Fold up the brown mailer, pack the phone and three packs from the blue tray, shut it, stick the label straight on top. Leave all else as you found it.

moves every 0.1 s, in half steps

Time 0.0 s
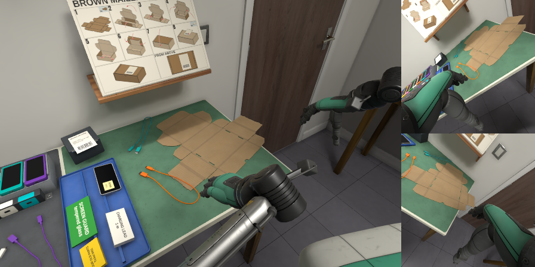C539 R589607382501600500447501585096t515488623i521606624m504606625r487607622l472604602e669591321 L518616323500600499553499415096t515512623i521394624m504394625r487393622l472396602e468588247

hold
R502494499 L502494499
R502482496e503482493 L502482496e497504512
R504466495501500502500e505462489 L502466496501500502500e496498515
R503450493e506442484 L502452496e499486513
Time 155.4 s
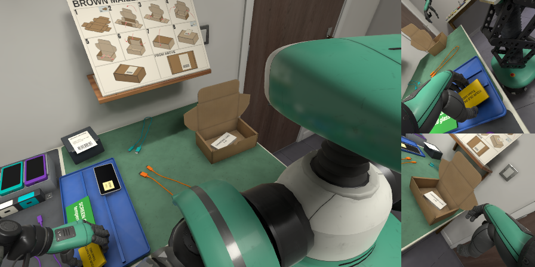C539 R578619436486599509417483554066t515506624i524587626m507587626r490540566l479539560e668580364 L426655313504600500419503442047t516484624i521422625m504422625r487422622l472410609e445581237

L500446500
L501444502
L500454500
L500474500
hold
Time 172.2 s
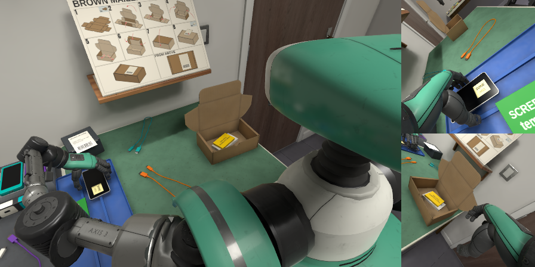C539 R578620436486599509417483554066t515506624i524587626m507587626r490540566l479539560e668580364 L405656375500600500414500449080t515502624i521406625m504406625r488405622l473406608e433596303

L511472509498500501500t501497500
L527470517496500508500t500499500
L539476526494500512500t500501501
L530486518494500509500
L513494508
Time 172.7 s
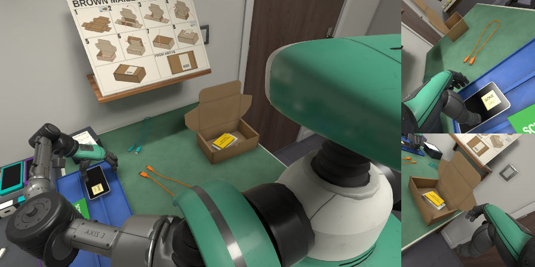C539 R579619436486599509417483554066t515506624i524587626m507587626r490540566l479539560e668580363 L411650379494600496414492449080t515501625i521406625m504406625r488405622l473406607e432594301

hold
hold
hold
L491500494502498499500t500499500i500502500m500502500r500502500l499500500
L482500488502496496500t500497500m500501500r500503500
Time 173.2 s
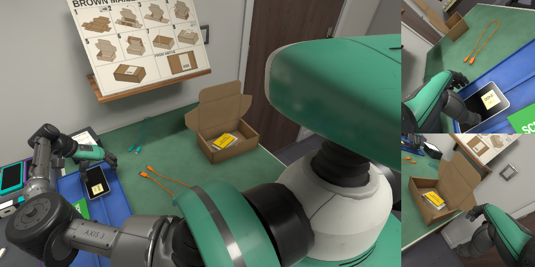C539 R578619436486599509417483554066t515506624i524587626m507587626r490540566l479539560e668580363 L410650379494600497415493448078t516500625i521407625m504406626r488406622l472407608e432594301

L474504481504494495500t500488501i500506501m500503500
L474510481505494494500t499500500i500501500m500501500l500498499e498500494
L482516486t500492500i500505500m500503500l500498499e497500500
L491520494t500505499i500498499m500500499
L500520500m500499500
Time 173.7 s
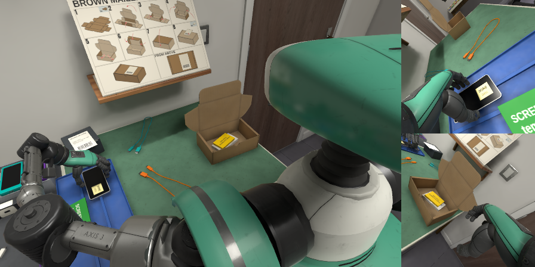C539 R578619436486599509417483554066t515506624i524587626m507587626r490540566l479539560e668580363 L405654376498600499416498446070t515495625i521410625m504409625r488408622l473409609e432594300

L503518500499500498500m500499500
L503512500500500497500i500499500
L503506500
hold
Lt499500500
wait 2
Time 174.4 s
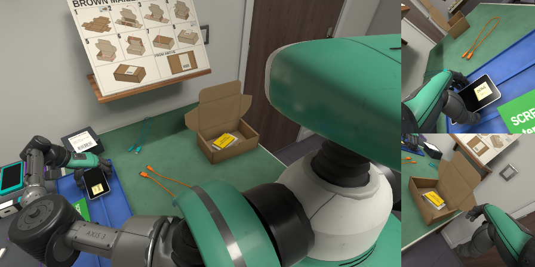C539 R578619436486599509417483554066t515506624i524587626m507587626r490540566l479539560e668580363 L406656376499600499416498446076t515499624i521408625m504408625r488408622l473409609e432595301

Lt500494500i500506500m500505500r500504500l500505501
L500502500l500505501
Li500505500m500505500r500504500l499503500
Lt500494500i500506500m500505500r500504500l499499499
L501502502t500499500m500505500r500504500l499497498
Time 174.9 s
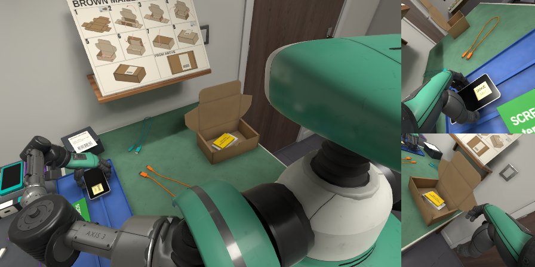C539 R578619436486599509417483554066t515506624i524587626m507587626r490540566l479539560e668580364 L406656376499600499416499446065t515495624i521415625m504414625r488413622l473418611e432595301

Lt500499500i500501500m500501500r500505500l499498498
Lt500490500i500503500m500501500r500505500l499499498
Lt501481499i500506500m500502499
Lt501476498i500510499m500504499r500502500
hold
Lt500477498i500512499m500507499l500502500
hold
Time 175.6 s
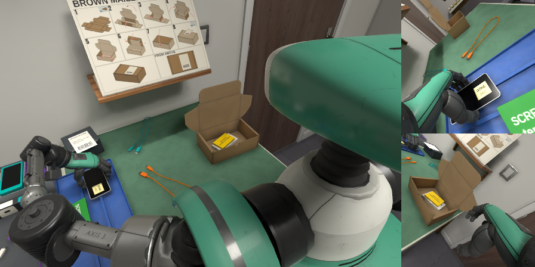C539 R578619436486599509417483554066t515506624i524587626m507587626r490540566l479539560e668580364 L406656376499600499416499446063t516493624i521415625m504415625r488415622l472418609e432595301

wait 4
L500494500
L500484500
L500462500
L500444500
L500442500
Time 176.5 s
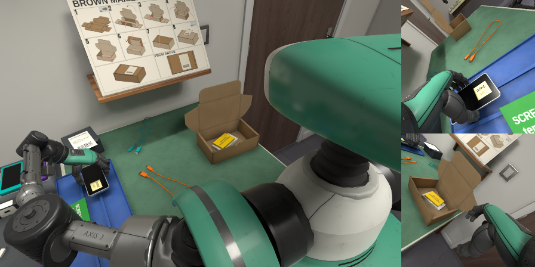C539 R578619436486599509417483554066t515506624i524587626m507587626r490540566l479539560e668580364 L406650376499600499416499446063t516493624i521415625m504415625r488415622l472419609e432593300

L502452499
L502474499
L500490500
hold
hold
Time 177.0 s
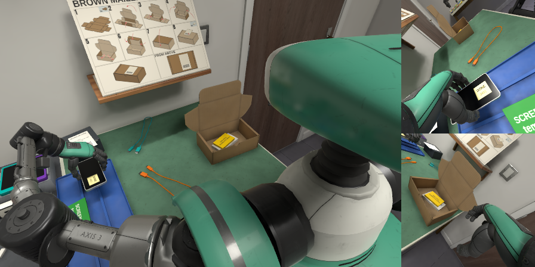C539 R578619436486599509417483554066t515506624i524587626m507587626r490540566l479539560e668580364 L406644376499600499416499446063t516493624i521415625m504415625r488415622l472419609e431591299

hold
L510478503
L523456508500498500500
L552444517500486500500
L578450520500470500500e490480441
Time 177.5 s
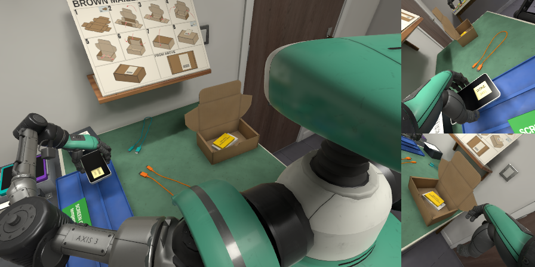C539 R578620436486599509417483554066t515506624i524587626m507587626r490540566l479539560e668580364 L413636378499600499420498441063t516493624i521415625m504415625r488415622l472419609e431590296

L597466519500456500500
L603480517502448499500
L608492516502446499500
L607494519502444499500
L607494519502444499500t499478498
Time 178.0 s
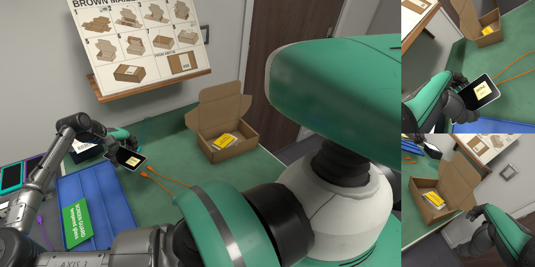C539 R578620436486599509417483554066t515506624i524587626m507587626r490540566l479539560e668580364 L439632383499600498454498411063t516493624i521415625m504415625r488415622l472419609e429587281

L609492518500444497500
L609490518500446497500
L609492518500446497500e498494528
L608494521502444499500e499494550
L609494525502444499500
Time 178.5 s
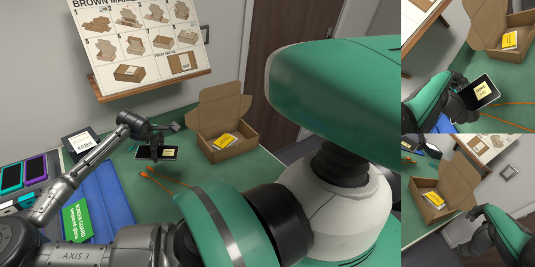C539 R578620436486599509417483554066t515506624i524587626m507587626r490540566l479539560e668580364 L466631387500600499500499400063t515493624i521415625m504415625r488415622l472419609e429585285

L611494534502448499500
L609496542499450498500
L606498552499456498500
L604502559500460500500e553502639
L602504562500464500500e571498636
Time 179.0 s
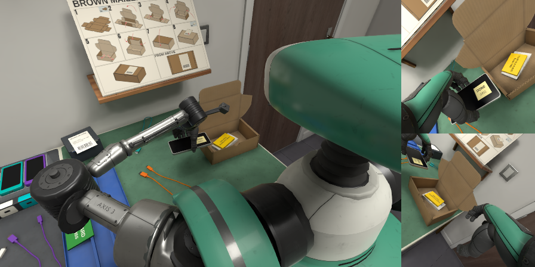C539 R578620436486599509417483554066t515506624i524587626m507587626r490540566l479539560e668580364 L493631399501600498538498408063t515493624i521415625m504415625r488415622l472419609e437587315

L603502564500464500500e585498629
L601502565500464500500e597502618
L601504565500466500500e606502606
L598508568503472500500e613504592
L592512567503478500500e609504572
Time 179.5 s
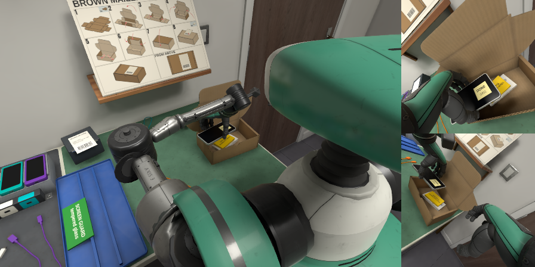C539 R578620436486599509417483554066t515506624i524587626m507587626r490540566l479539560e668580364 L518632416501600499563498422063t515493624i521415625m504415625r488415622l472419609e461587344

L574514558e591502551
L550514545
L524508527502500499500
hold
hold
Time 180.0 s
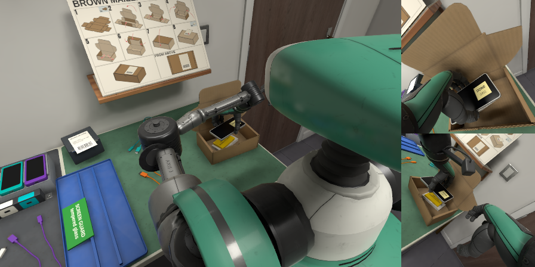C539 R578620436486599509417483554066t515506624i524587626m507587626r490540566l479539560e668580364 L527635424501600499566498425063t515493624i521415625m504415625r488415622l472419609e476588352

hold
hold
L500510500
L500522500
L500536500498500501500
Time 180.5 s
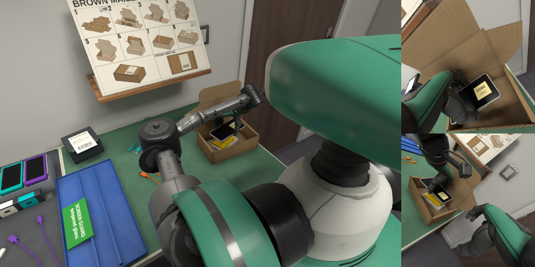C539 R578620436486599509417483554066t515506624i524587626m507587626r490540566l479539560e668580363 L527638424501600499566498425063t515493624i521415625m504415625r488415622l472419609e475589351

L501544502
L501552502
L500552500
L500544500
L499534498
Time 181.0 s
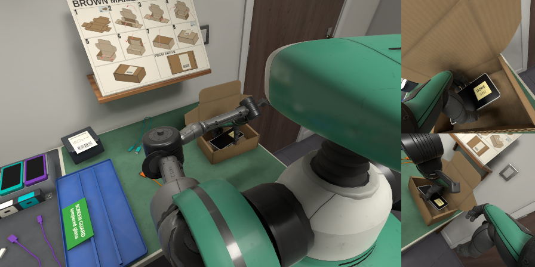C539 R578620436486599509417483554066t515506624i524587626m507587626r490540566l479539560e668580364 L527650425501600498566498424063t515493624i521415625m504415625r488415622l472419609e477595351

L499520498e503502500
L500510500
L500502500
hold
hold
hold
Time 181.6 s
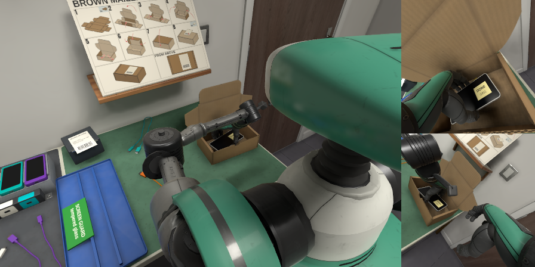C539 R578620436486599509417483554066t515506624i524587626m507587626r490540566l479539560e668580364 L527652424501600499566499424064t515493624i521415625m504415625r488415622l472419609e477595351

Lt500489500i500506500m500503500r500502500
Lt500499500i500500501m500500501r500500501
Lt500501500i500499500m500499500r500499500l500499500
Lt500501500i500498500m500498500r500498500l500498500
Lt500501500i500498500m500497500r500497499l500497500
Lt500502500i500497500m500496500r500497500l500496500
Lt500504500i500493500m500493500r500495500l501493500
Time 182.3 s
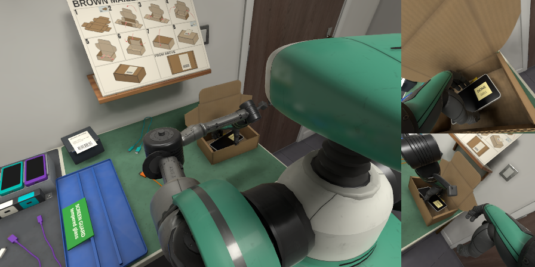C539 R578619436486599509417483554066t515506624i524587626m507587626r490540566l479539560e668580363 L527652424501600499566499424069t515496624i521412625m504412625r488411622l472415609e477595351

Lm500493500r500496500l501493499
Lt500502500m500493501
Li500500499m500499500l500496499
Li500501500m500502500
hold
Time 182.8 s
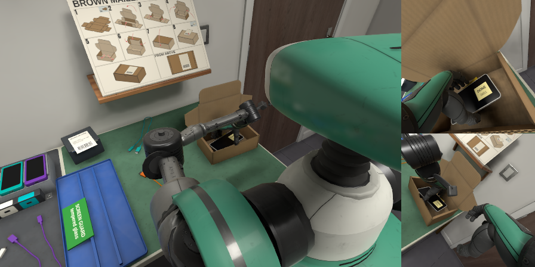C539 R578619436486599509417483554066t515506624i524587626m507587626r490540566l479539560e668580364 L527652424501600499566498425077t515499624i521407625m504407625r488408622l473408608e477596351

Ll499497499
L500496500i500501500
L500490500t500499500
L500482500
L500462497
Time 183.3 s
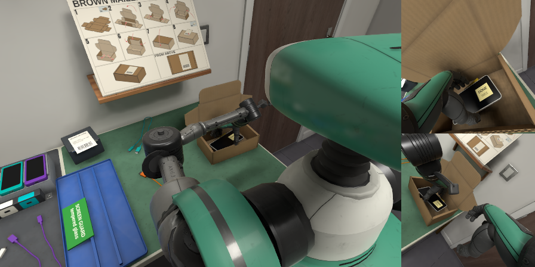C539 R578620436486599509417483554066t515506624i524587626m507587626r490540566l479539560e668580363 L527650424501600499566498425075t515498624i521408625m504407625r488408622l472406607e477595351

L503432493
L506418491
L506426491
L503452493
L502478496
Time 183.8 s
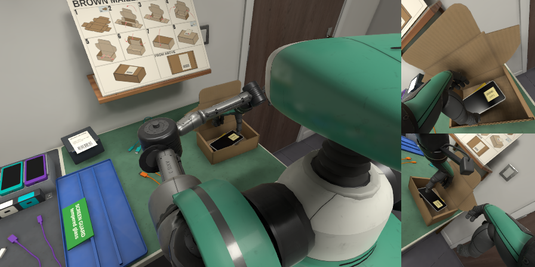C539 R578619436486599509417483554066t515506624i524587626m507587626r490540566l479539560e668580363 L528634423501600499566498424075t515498624i521408625m504407625r488408622l472406607e476589351

L500494500
hold
hold
L481498487500508500500t500502500i500498500m500499500r500498500l500499499e470492489
L457496472500518500500t500508500i500492500m500493500r500492500l500494497
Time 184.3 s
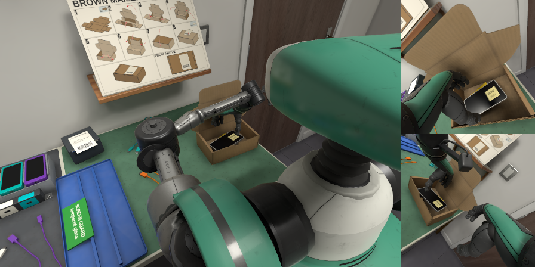C539 R579620436486599509417483554066t515506624i524587626m507587626r490540566l479539560e668580364 L525633421501600499563499422077t515499624i521407625m504407625r488406622l473407608e474588351

L426494452500530500500t500512499i500488499m500488500r500490500l500492496
L410492439500540500500r500491500l500493497
L399494432500544500500i500495500r500494499l499493497e376496399
L398492430500546500500e386494385
L399490432500546500500e399494373
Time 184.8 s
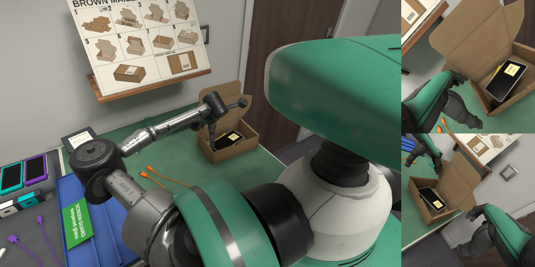C539 R578619436486599509417483554066t515506624i524587626m507587626r490540566l479539560e668580363 L502632406500600500532500405096t515510623i521395625m504396625r487395621l472399604e446587331

L399494432499544498500e415498364
L398494433499544498500
L397496431499544498500
L397498431500544500500
L397502431500544500500
